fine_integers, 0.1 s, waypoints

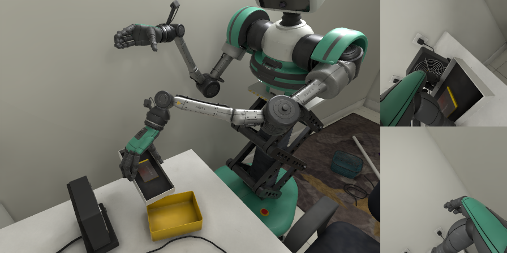R 582 -161 427, 59 79 -16, 80 -53 28, 96, tips 15 -12 123, 21 106 124, 4 106 125, -13 107 122, -28 104 102. L 691 57 118, 0 25 -97, -100 1 0, 96, tips 15 12 123, 21 -105 125, 4 -96 125, -13 -96 122, -27 -92 108. Camera 862 578 667, -44 -67 -59, -84 54 1
58239,-16121,42668,-17408,-12194,-17096,9600,1492,-1201,12307,2112,10562,12425,393,10631,12533,-1256,10666,12164,-2813,10435,10223,69073,5673,11818,-20775,20883,2668,9600,1506,1189,12309,2073,-10456,12460,367,-9588,12546,-1272,-9575,12164,-2674,-9183,10817

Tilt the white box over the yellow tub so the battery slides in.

58224,-16152,42672,-17404,-12201,-17100,9600,1492,-1200,12307,2112,10562,12425,393,10631,12533,-1256,10666,12164,-2813,10435,10223,69010,5625,11815,-20683,20951,2665,8331,1488,-505,12706,2154,-9741,12664,402,-8893,12537,-1271,-9289,12166,-2739,-9448,10689
